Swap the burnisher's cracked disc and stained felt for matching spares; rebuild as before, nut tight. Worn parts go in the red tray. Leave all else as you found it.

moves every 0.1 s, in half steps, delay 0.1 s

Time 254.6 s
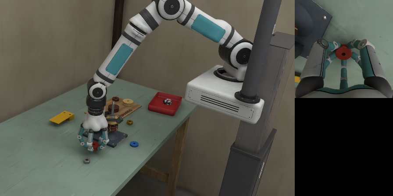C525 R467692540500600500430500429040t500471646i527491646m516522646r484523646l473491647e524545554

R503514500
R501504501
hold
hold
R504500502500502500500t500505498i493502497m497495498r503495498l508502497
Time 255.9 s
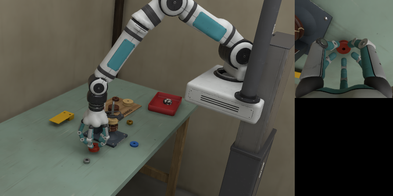C525 R467684540499600500427499432047t500468647i530490647m518524647r482525646l470491647e526541555

R507394510
R510394518501498499500r499501500
R514396525m500501500
R522402537500496500500
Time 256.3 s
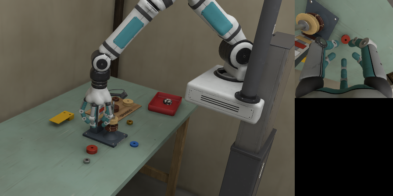C525 R469661543500600500427500431051t500466647i532489647m520527647r481527646l468490647e536526558

R528412550500496500500
R537436569500496500500
R543464585
R545492583500498497500
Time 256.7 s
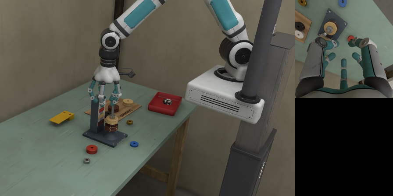C525 R475645556499600500429499429051t500466647i532489647m520527647r480527646l467490647e549514565

R540510572
R526522547
R513524521
hold
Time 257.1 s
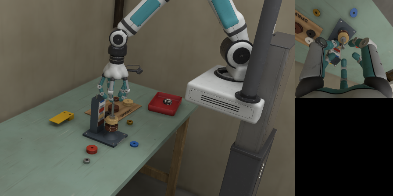C525 R482648569500600499430500429051t500466647i532489647m520527647r480527646l467490647e553511571

R503502500
hold
hold
R503510500t500504500i496502500m498497500r502498501l505501500
R503524500t500505500i494502500m497496500r503496501l506501500
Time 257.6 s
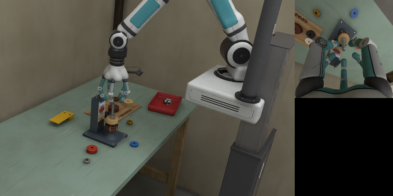C525 R482649569500600500430500429051t500466647i532489647m520527647r480527646l467490647e551511571

R501546501t500505500m497496500r503496500
R501564501t500505500i494502500m497496500r504495500l506502500
R504568502t500503500i498501499r502497499l502501499
R503560500t500504498i493502497m496495497r504494497l507502497
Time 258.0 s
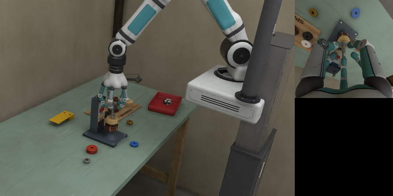C525 R482659569501600500430500429041t500472647i526491647m517523647r483524647l473491647e545516571

R503544500t500501500i498501500m499499500r501498500l502501500
R504526502t500502499i497501499m498497499r502497499l503501499
R504510502t500506497i492503496m495492496r505493496l509503496
Rt500512494i484505491m490486491r510486491l516505491
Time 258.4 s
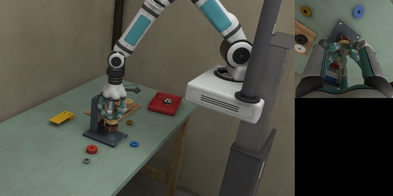C525 R482669569501600500430500429034t500475646i523493646m515520646r486520646l477493646e539522571

R503498500t500498501i502500501m501501501r499501501l499500501
Rt500499501i497501499m499499500r501498500l503501499
Rt500504498i491504495m495493496r505493496l509504495
R503498500501502501500t500508496i488504494m493491494r507490494l512504494
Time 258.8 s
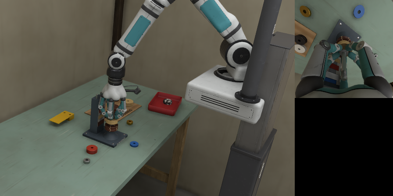C525 R482670569500600500430500429026t500478645i519494644m512516644r488516644l481494645e538522571

R503498500501504501500t500505497i491503495m495493495r505493495l509503495
R503498500500506500500t500502499i492503496m496495497r504494497l508503496
R501498501499506501500r504495497l507503496
R501498501499506501500i493502497m497496498
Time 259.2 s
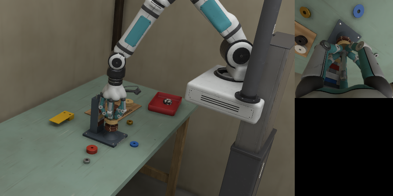C525 R482670569500600500428500431021t500481643i518494644m511514643r489515643l483494644e539522571

R503496500500506500500t500502500i494502497r503496497l506503497
R503496500500506500500t500501500
R503496500500504500500m497496498r503496498
R504484502500502500500m497497498
